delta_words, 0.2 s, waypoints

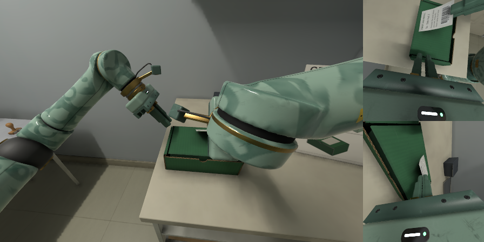R 83 205 255, 6 67 74, 5 -74 67, 0. L -48 221 325, 64 77 -5, -10 1 -100, 10. Base. Head 6 34. Camera 1166, 0 56 83, 100 0 0

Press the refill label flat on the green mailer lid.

R left 1 down 16 near 10 tipaway 0 L right 67 down 12 near 6 tipaway 0 B500500500
